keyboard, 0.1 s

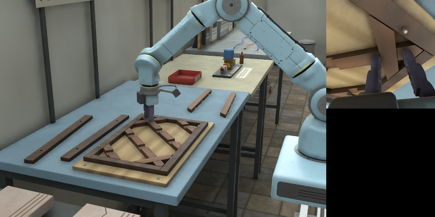R -46 491 1345, 1 100 1, -40 0 92, 32. Base. Camera 530, 0 32 95, 100 1 0

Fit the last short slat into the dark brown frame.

> a1 r2 w2
